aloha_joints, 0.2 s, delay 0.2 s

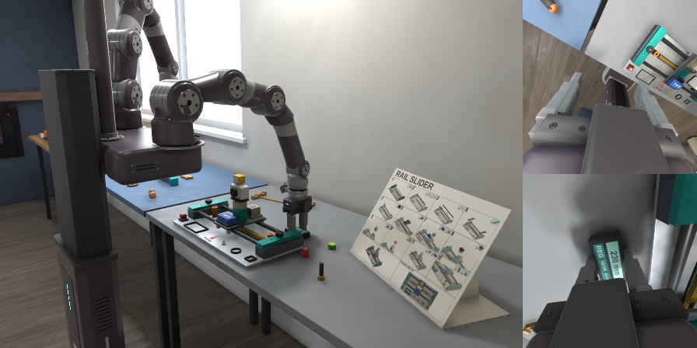R joints -6 79 14 62 0 24 94, 515 -143 20, 0 0 -100, -100 -3 0, 43. L joints 34 11 8 129 0 32 -14, 303 352 351, 0 0 -100, 34 -94 0, 85. Torso joints 868. Base. Camera -410 -1140 567, 59 77 -24, 79 -61 -1
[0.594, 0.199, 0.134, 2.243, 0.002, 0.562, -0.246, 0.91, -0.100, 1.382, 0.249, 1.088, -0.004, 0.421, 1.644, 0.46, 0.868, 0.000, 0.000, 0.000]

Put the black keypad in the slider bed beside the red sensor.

[0.595, 0.198, 0.135, 2.245, 0.003, 0.561, -0.248, 0.91, -0.100, 1.217, 0.277, 1.216, -0.005, 0.428, 1.549, 0.35, 0.868, 0.000, 0.000, 0.000]
